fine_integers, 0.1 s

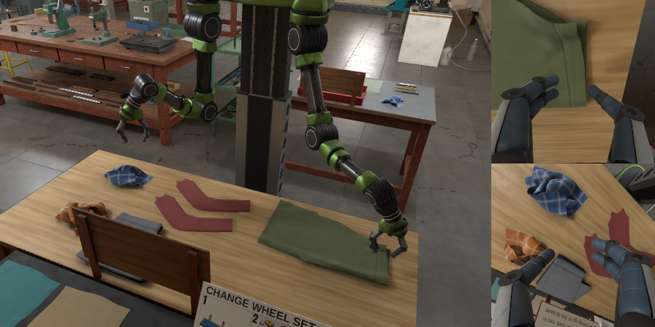R 406 -384 1068, 0 0 -100, -66 75 0, 56, tips 0 -37 146, 12 36 146, -12 36 147. L 452 665 882, 0 -1 -100, 16 99 -1, 42, tips 0 30 145, 12 -29 146, -12 -29 146. Base. Camera 1543 542 1832, -79 -30 -53, -37 93 3
40569,-38414,106820,-11135,29361,-16,5560,0,-3679,14576,1151,3585,14636,-1151,3598,14661,45164,66456,88248,-2502,-31299,209,4215,0,3029,14519,1152,-2894,14647,-1151,-2898,14640,0,0,0

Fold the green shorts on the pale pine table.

40580,-38420,106817,-11134,29357,-13,5606,0,-3747,14522,1151,3657,14630,-1152,3613,14667,45078,66948,86940,-1816,-31320,833,4213,0,3059,14509,1152,-2871,14646,-1151,-2875,14639,5,-11,-1
